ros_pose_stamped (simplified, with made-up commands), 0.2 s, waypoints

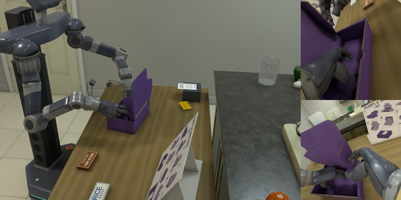R 530 -106 143, 15 83 -53, 98 -18 0, 37, tips 15 21 124, 23 73 126, 6 73 125, -10 40 67, -21 39 59. L 512 19 17, 2 1 -100, -61 80 0, 59, tips 15 -11 124, 23 -87 125, 6 -82 125, -10 -41 65, -22 -39 59. Base. Camera 1214 -1364 1008, -33 80 -50, 92 38 0
right_pose: {position: {x: 0.5302, y: -0.1062, z: 0.1432}, orientation: {x: -0.673, y: -0.559, z: -0.372, w: 0.311}}
right_gripper: {position: 0.0372}
right_thumb: {thumb_x: 0.0149, thumb_y: 0.0208, thumb_z: 0.1241}
right_index: {index_x: 0.0234, index_y: 0.0733, index_z: 0.1256}
right_middle: {middle_x: 0.0063, middle_y: 0.0726, middle_z: 0.1252}
right_ring: {ring_x: -0.0101, ring_y: 0.0402, ring_z: 0.0665}
right_little: {little_x: -0.0214, little_y: 0.0386, little_z: 0.0594}
left_pose: {position: {x: 0.5116, y: 0.0192, z: 0.0167}, orientation: {x: -0.320, y: 0.947, z: 0.004, w: 0.010}}
left_gripper: {position: 0.0585}
left_thumb: {thumb_x: 0.0146, thumb_y: -0.0111, thumb_z: 0.1239}
left_index: {index_x: 0.0232, index_y: -0.0868, index_z: 0.1248}
left_middle: {middle_x: 0.0063, middle_y: -0.0824, middle_z: 0.1246}
left_ring: {ring_x: -0.0097, ring_y: -0.0408, ring_z: 0.0647}
left_little: {little_x: -0.0216, little_y: -0.0394, little_z: 0.0586}
base: {forward: 0.0000, left: 0.0000, turn_left: 0.000}

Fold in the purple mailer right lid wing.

right_pose: {position: {x: 0.5460, y: -0.0716, z: 0.1437}, orientation: {x: -0.706, y: -0.516, z: -0.390, w: 0.288}}
right_gripper: {position: 0.0364}
right_thumb: {thumb_x: 0.0151, thumb_y: 0.0208, thumb_z: 0.1241}
right_index: {index_x: 0.0236, index_y: 0.0717, index_z: 0.1255}
right_middle: {middle_x: 0.0063, middle_y: 0.0718, middle_z: 0.1251}
right_ring: {ring_x: -0.0102, ring_y: 0.0401, ring_z: 0.0666}
right_little: {little_x: -0.0212, little_y: 0.0386, little_z: 0.0594}
left_pose: {position: {x: 0.5098, y: 0.0226, z: 0.0003}, orientation: {x: -0.320, y: 0.947, z: 0.010, w: 0.008}}
left_gripper: {position: 0.0592}
left_thumb: {thumb_x: 0.0151, thumb_y: -0.0110, thumb_z: 0.1245}
left_index: {index_x: 0.0232, index_y: -0.0862, index_z: 0.1251}
left_middle: {middle_x: 0.0063, middle_y: -0.0834, middle_z: 0.1249}
left_ring: {ring_x: -0.0097, ring_y: -0.0408, ring_z: 0.0640}
left_little: {little_x: -0.0212, little_y: -0.0394, little_z: 0.0582}
base: {forward: -0.0001, left: 0.0000, turn_left: 0.000}
